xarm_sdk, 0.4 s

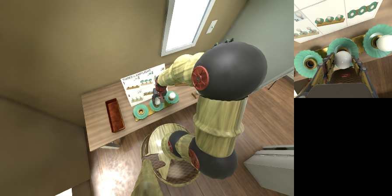R 388 8 145, 1 0 -100, -4 -100 0, 56. Base. Camera 38 178 901, 46 -10 -88, -21 -98 0
arm.set_servo_cartesian([387.9, 7.7, 145.3, -180.0, -0.4, -2.1])
arm.set_gripper_position(359)
base.move(0.0, 0.0, 0.0)

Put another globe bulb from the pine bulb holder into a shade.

arm.set_servo_cartesian([388.7, 7.8, 135.4, -180.0, -0.5, -2.1])
arm.set_gripper_position(335)
